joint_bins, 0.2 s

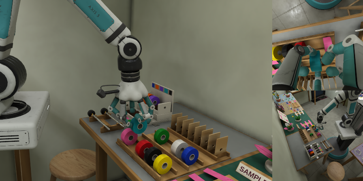R joints 2 3 132 3 40 -49, 454 -6 98, 9 3 -100, 70 71 8, 48, tips 0 -18 143, 25 -8 109, 16 22 109, -30 42 148, -26 -9 108. Torso joints 593. Base. Camera 300 -808 448, 19 94 -28, 98 -18 4

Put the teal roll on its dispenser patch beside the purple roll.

113 130 116 129 136 143 53 128 127 129 128 128 128 128 128 128 128 128 128 128 128 128 128 128 128 128
